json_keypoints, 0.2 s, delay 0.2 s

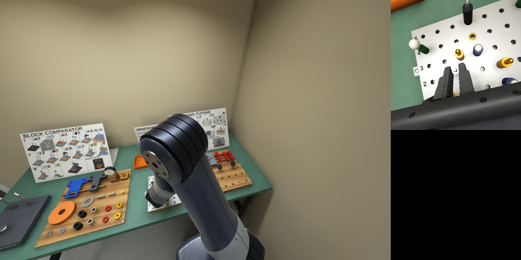R 406 205 37, 55 0 -83, 0 -100 0, 13. Base. Camera 24 132 706, 76 -20 -61, -25 -97 0
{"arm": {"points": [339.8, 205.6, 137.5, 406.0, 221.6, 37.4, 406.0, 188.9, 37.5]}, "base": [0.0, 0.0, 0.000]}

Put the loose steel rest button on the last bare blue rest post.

{"arm": {"points": [355.6, 218.1, 177.9, 401.7, 227.8, 67.1, 401.8, 207.7, 67.2]}, "base": [0.2, 0.0, 0.000]}
